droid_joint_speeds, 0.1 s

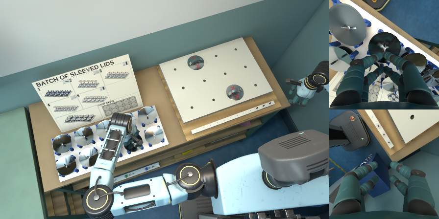R joints 43 69 -37 122 81 -105 65, 398 -299 1006, 0 0 -100, 94 -35 0, 25, tips 18 -21 131, 19 21 131, -19 21 131, -19 -21 131. L joints 76 104 -95 121 84 -73 -28, 316 449 914, 0 0 -100, -70 71 0, 0, tips 19 6 131, 19 -10 131, -19 -6 131, -19 4 131. Torso joints 733. Base. Camera 0 321 2057, 35 -4 -93, -10 -99 0

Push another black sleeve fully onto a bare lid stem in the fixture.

[0.00, 0.00, 0.00, 0.00, 0.00, 0.00, 0.00, 0.77, 0.000, 0.000, 0.000, 0.000, 0.000, 0.000, 0.000, 0.000, 0.000, 0.000, 0.000, 0.000, -0.05, 0.00, -0.07, -0.03, -0.05, 0.11, -0.02, 1.00, 0.000, 0.000, 0.000, 0.000, 0.000, 0.000, 0.000, 0.000, 0.000, 0.000, 0.000, 0.000, 0.000, 0.000, 0.000, 0.00]
